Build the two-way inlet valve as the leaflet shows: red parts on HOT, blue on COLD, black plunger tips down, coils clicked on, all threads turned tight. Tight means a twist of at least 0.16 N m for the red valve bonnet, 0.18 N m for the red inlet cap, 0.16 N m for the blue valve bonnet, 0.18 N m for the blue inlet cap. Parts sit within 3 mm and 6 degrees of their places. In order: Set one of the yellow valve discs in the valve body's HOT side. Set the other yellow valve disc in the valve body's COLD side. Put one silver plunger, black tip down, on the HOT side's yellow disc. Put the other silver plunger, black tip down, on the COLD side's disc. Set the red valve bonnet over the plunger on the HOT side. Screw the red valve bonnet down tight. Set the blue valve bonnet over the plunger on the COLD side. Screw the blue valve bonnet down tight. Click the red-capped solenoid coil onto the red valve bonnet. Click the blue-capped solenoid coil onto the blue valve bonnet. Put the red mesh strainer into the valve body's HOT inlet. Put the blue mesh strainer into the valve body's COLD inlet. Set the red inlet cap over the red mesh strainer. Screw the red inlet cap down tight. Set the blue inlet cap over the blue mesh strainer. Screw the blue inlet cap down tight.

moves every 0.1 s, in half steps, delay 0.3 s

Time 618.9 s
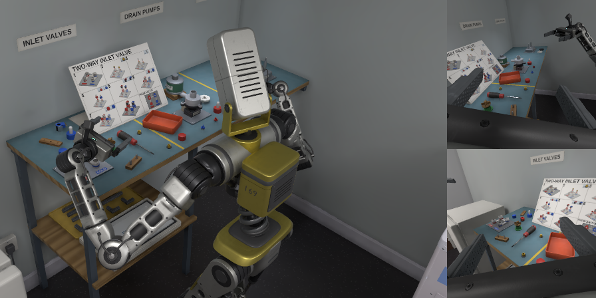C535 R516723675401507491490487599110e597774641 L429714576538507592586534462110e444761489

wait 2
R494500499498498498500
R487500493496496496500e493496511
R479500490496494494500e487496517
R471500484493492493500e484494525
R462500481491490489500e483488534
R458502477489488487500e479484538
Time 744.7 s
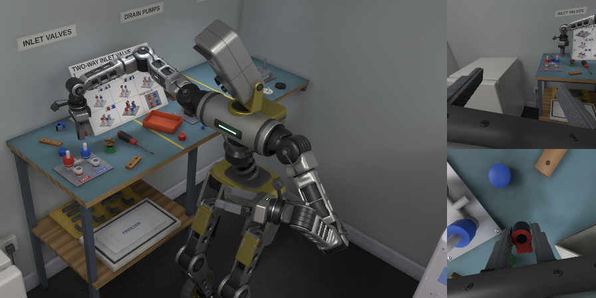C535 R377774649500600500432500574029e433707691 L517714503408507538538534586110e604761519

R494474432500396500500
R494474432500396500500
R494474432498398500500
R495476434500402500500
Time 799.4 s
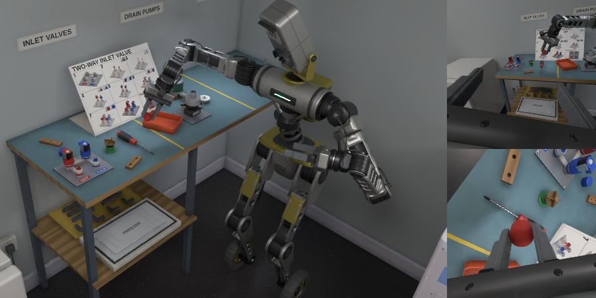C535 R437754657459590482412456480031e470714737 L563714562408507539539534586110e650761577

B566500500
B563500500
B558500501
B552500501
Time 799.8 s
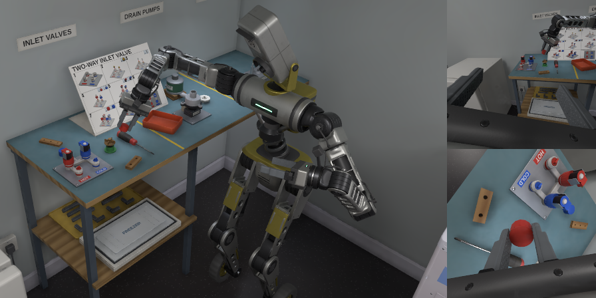C535 R421754637459590483412456480031e456714720 L547714542408507539539534586110e636761559

B545500500
B537500499
B528500500
B518500500
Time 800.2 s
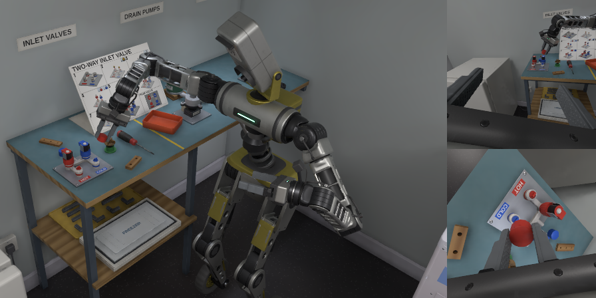C535 R405754617460590483412457480031e439714700 L531714523408507539539533586110e620761540

B508500500
hold
hold
hold
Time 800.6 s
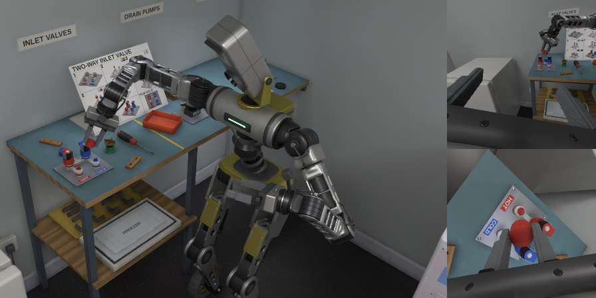C535 R398754609460590483412457480031e431714690 L524714514408507539539533586110e612761530

hold
hold
hold
R494510499512476497500
R486522495526452494500
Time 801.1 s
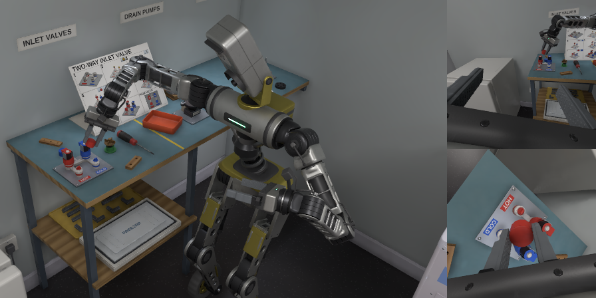C535 R398754610459590482412456480031e431714690 L525714515408507539539534586110e611761530

R479530494531436491500
R479532494533428489500
R479532494531424487500
R479532494529422486500
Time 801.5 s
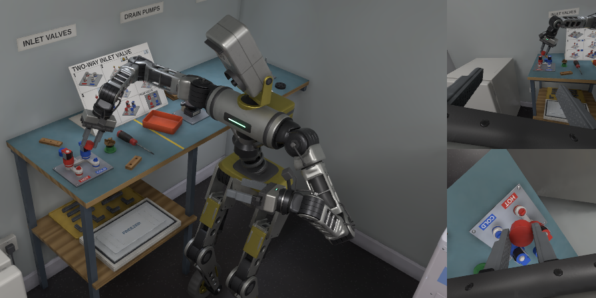C535 R396758609468594485421465449031e429714687 L525714515408507539539534586110e611761530

R479532494525420486500
R479530494521420484500
R480530496519422482500e485498459
R480530496515426483500e486498457
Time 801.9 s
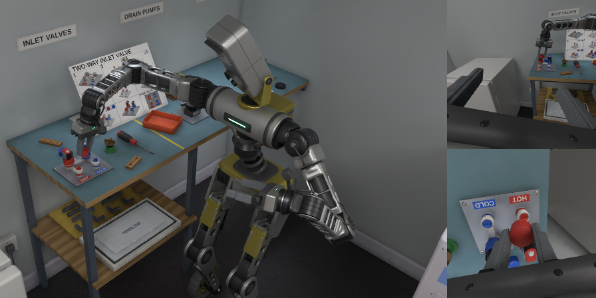C535 R391765607484598492461487409031e425714679 L525714515408507539539534586110e611761530

R486532495509444487500e489502467 Le500498500
R492530497503464492500
R496516498502482498500
hold
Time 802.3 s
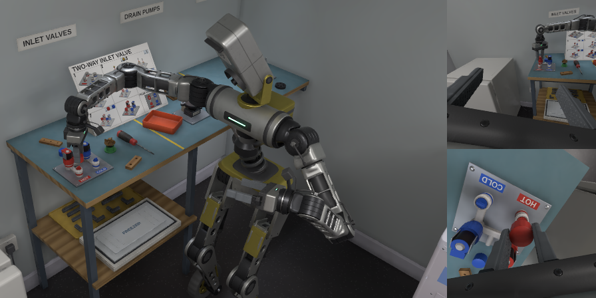C535 R387772606499600499510499400031e422714670 L525714515408507539539534586110e612760530

R500500500500500500500
hold
hold
hold
